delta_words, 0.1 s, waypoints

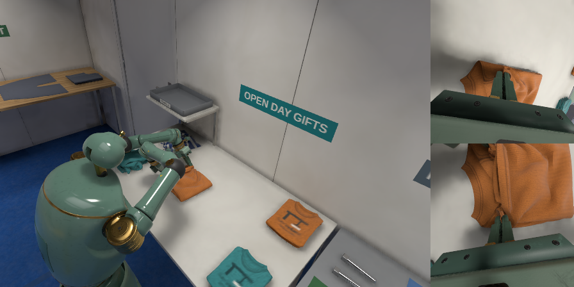R -223 954 1055, 38 92 12, 66 -18 -72, 3. L -101 952 1161, 48 86 -18, 61 -47 -64, 3. Base. Camera 997, 3 56 83, 100 -5 0

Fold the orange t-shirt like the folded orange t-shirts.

R left 1 down 2 away 2 tipaway 0 close 2 L left 2 down 2 away 3 tipaway 0 close 2 B500501500
